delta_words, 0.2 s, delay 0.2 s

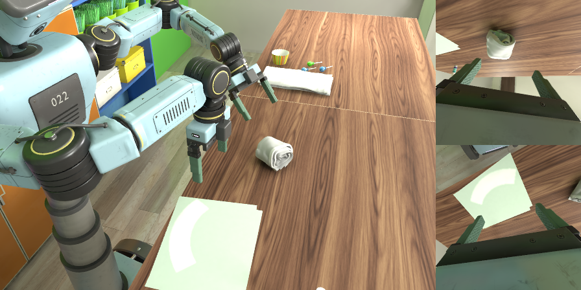R -27 521 638, 0 100 0, 45 0 89, 110. L 117 569 949, 50 75 -43, 72 -9 69, 110. Camera 718, -1 60 80, 100 2 0

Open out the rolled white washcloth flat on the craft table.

R right 0 L left 3 near 17 tipnear 1 cw 3 tipright 2
